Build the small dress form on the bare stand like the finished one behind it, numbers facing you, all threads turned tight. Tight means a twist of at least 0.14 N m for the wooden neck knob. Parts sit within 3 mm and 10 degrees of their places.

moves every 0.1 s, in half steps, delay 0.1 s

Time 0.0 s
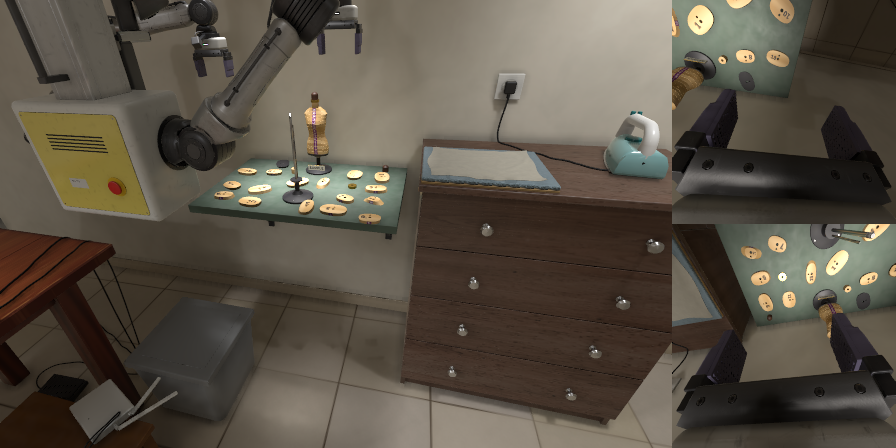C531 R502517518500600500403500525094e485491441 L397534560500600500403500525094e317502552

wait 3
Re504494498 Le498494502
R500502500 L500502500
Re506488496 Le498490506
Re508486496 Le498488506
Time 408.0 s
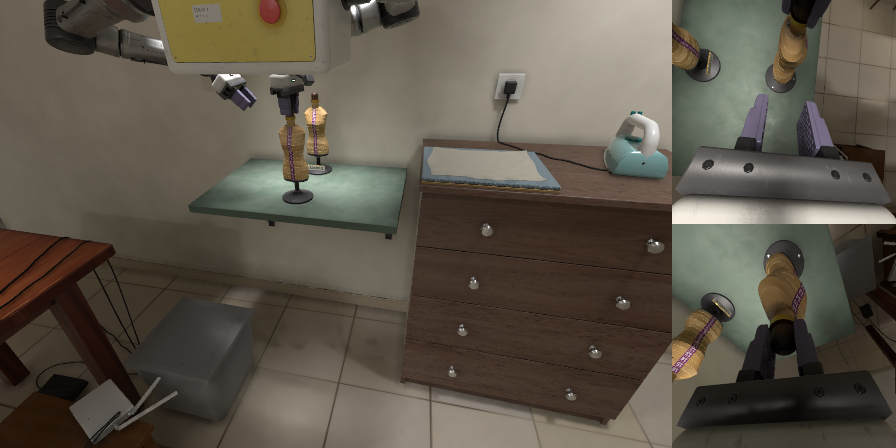C531 R462557517500600500435500424024e540488513 L430552529568571482473500404035e331496497

R502500498500608500500
R502500498500608500500e504516496
R502500498498610500500
R502500498498610500500
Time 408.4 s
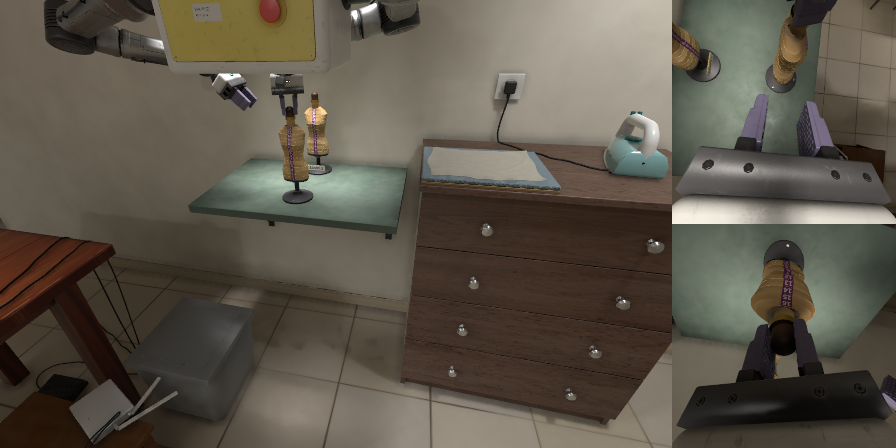C531 R462557517500600501400500496024e541492512 L430552529568571482473500404035e331496497

R502500498500610500500
R502500498500608500500e504522494
R500500498500608500500
R500500500500602500511
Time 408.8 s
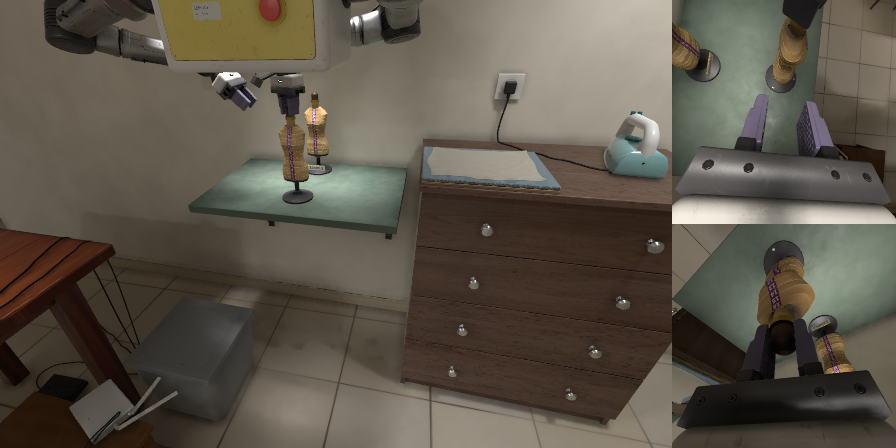C531 R462557517500600500429500570024e542498511 L430552529568571482473500404035e331496497

R500500500500568500500
R500500500500530500500
R500500500500508500500
hold
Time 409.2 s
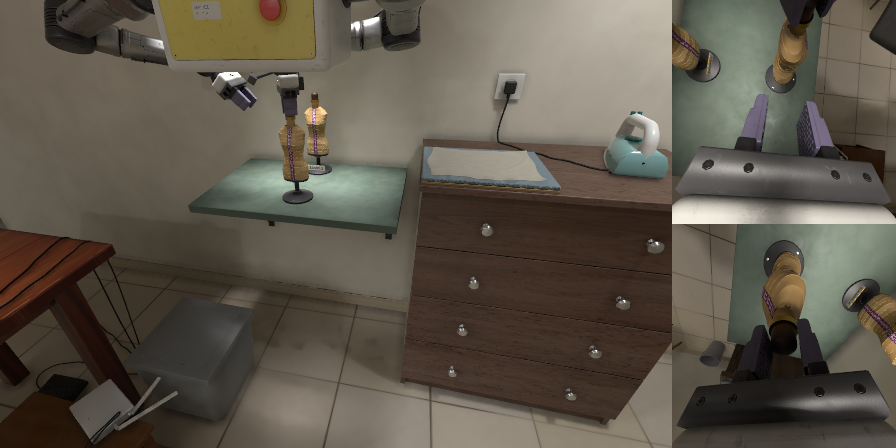C531 R462557517500600500473500596035e543502509 L430552529568571482473500404035e331496497

hold
hold
hold
R500498500500458500500e500482506
R500500500500416500500
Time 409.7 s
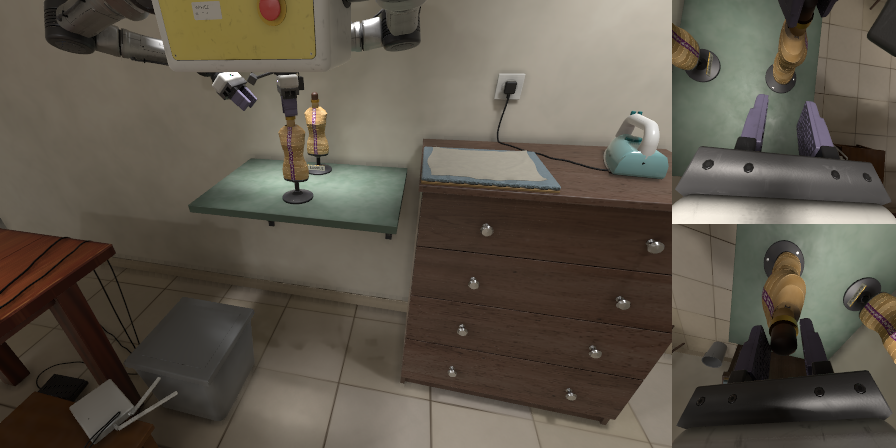C531 R462558517500600500470500595035e543502509 L430552529568571482473500404035e331496497

R500500500500400500500
R500500500500398500500e498474506
R500500500500398500500
R500498500500398500500
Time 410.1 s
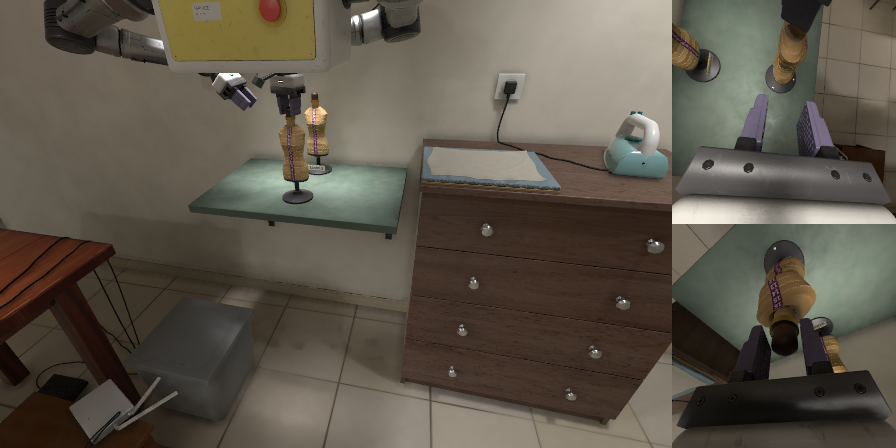C531 R462557517500600501413500549035e542497511 L430552529568571482473500404035e331496497

R500500498498400500500
R500500500500398500500e494474506
R500500502500398500500
R500500500500398500500
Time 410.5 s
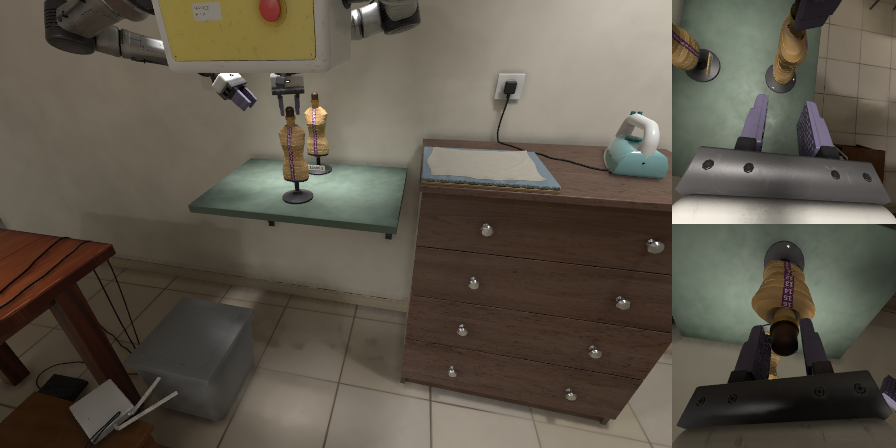C531 R462557517500600501403500475035e541492512 L430552529568571482473500404035e331496497

R500500500500400500500
R500500500500400500500e492478504
R500500500500398500500
R500498500500398500500
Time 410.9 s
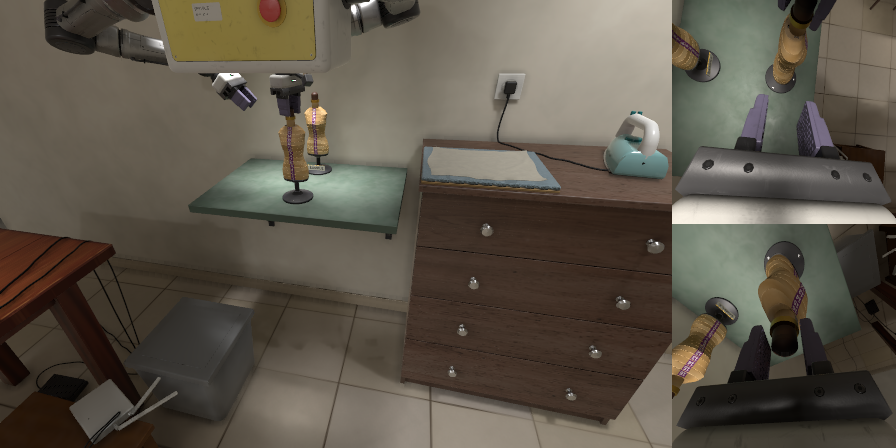C531 R462557517500600500447500415035e540488513 L430552529568571482473500404035e331496497

R500500500500398500500
R500500500500398500500
R500500500500398500500e494484502
R500500500500406500479
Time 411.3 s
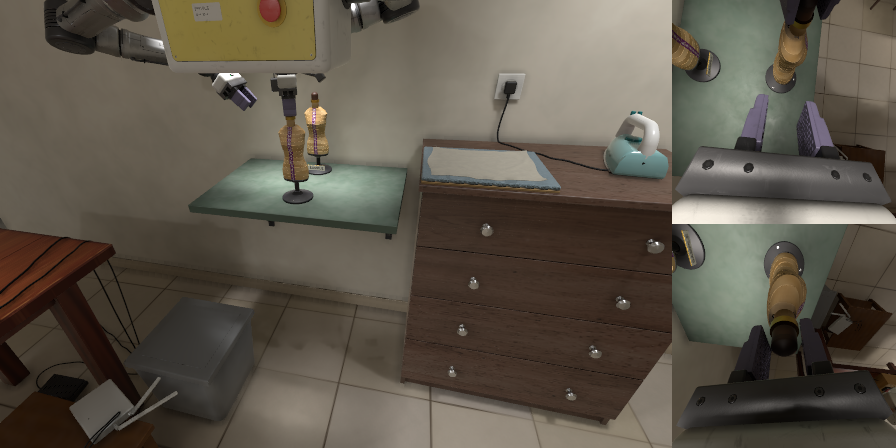C531 R462557517500600500521500402035e540485513 L430552529568571482473500404035e331496497

R500500500500438500500
R500500500500472500500
hold
R500500500500498500500
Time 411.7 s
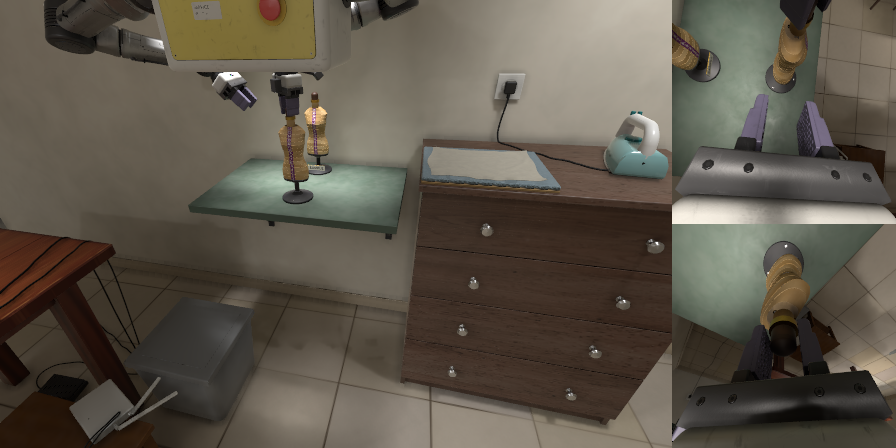C531 R462557517500600500556500417026e539483514 L430552529568571482473500404035e331496497

hold
hold
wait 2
R500500500500544500500
R500500500500588500500e500506500
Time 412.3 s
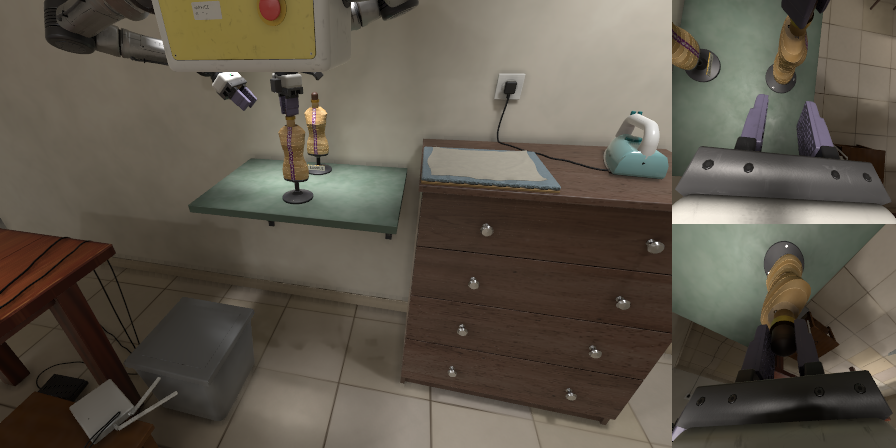C531 R462557517500600500554500416025e539483514 L430552529568571482473501404035e331496497

R500500500500606500500
R500500500500606500500
R500500500500606500500
R500500500500606500500
